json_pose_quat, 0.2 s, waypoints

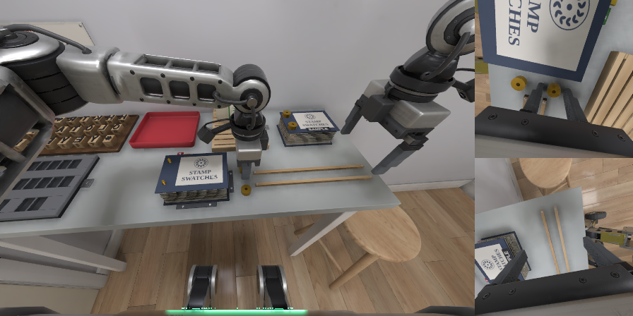R 363 -271 100, 0 0 -100, -100 -8 0, 110. L 374 -19 13, 0 0 -100, 100 6 0, 40. Base. Head 0 49. Camera 118 0 342, 66 0 -75, 0 -100 0
{"right": {"position": [0.363, -0.271, 0.100], "rotation": [0.002, -0.734, 0.680, 0.000], "gripper": 0.110}, "left": {"position": [0.374, -0.019, 0.013], "rotation": [0.002, -0.684, -0.730, -0.001], "gripper": 0.040}, "base": [0.000, 0.000, 0.000], "head": [-0.001, 0.848]}

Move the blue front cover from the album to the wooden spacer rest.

{"left": {"position": [0.374, -0.019, 0.037], "rotation": [0.002, -0.683, -0.730, -0.001]}, "head": [-0.004, 0.847]}
